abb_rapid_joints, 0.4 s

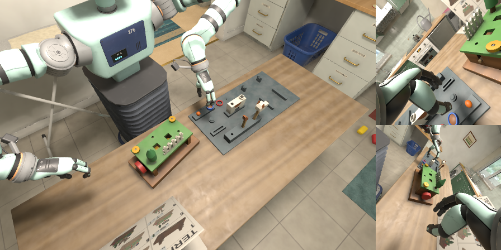R joints 54 110 -47 104 157 -70 -34, 428 -393 189, 0 0 -100, 53 85 0, 29, tips 12 18 104, 20 60 105, 5 60 105. L joints 115 60 -102 130 79 -75 119, 450 92 127, 1 -1 -100, -99 15 -1, 42, tips 13 -12 104, 20 -67 105, 5 -67 105. Torso joints 230. Base. Camera 767 -285 699, -40 37 -84, 69 73 -1
T_ROB_R: MoveAbsJ [54.4,109.6,-47.4,104.3,156.6,-70.2,-34.2], vmax, fine, tool0;
T_ROB_R: g_MoveTo 29.3;
T_ROB_R: Set_thumb [12.2,18.2,104.3];
T_ROB_R: Set_index [20.3,60.3,105.5];
T_ROB_R: Set_middle [5.0,60.0,105.3];
T_ROB_L: MoveAbsJ [114.9,60.4,-102.2,130.5,78.7,-74.6,119.4], vmax, fine, tool0;
T_ROB_L: g_MoveTo 42.0;
T_ROB_L: Set_thumb [12.7,-12.2,104.1];
T_ROB_L: Set_index [20.2,-66.7,105.3];
T_ROB_L: Set_middle [5.3,-66.9,105.1];
Set_torso [229.7];
Set_base [0.0,0.0,0.0];

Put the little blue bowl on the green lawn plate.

T_ROB_R: MoveAbsJ [54.4,109.5,-47.4,104.1,156.6,-70.3,-34.2], vmax, fine, tool0;
T_ROB_R: Set_thumb [12.2,18.0,104.3];
T_ROB_R: Set_index [20.3,60.3,105.4];
T_ROB_L: MoveAbsJ [107.2,65.9,-105.9,134.2,68.9,-75.4,122.8], vmax, fine, tool0;
T_ROB_L: g_MoveTo 42.6;
T_ROB_L: Set_thumb [12.8,-12.0,104.1];
T_ROB_L: Set_index [20.1,-67.5,105.3];
Set_base [0.1,0.0,0.0];
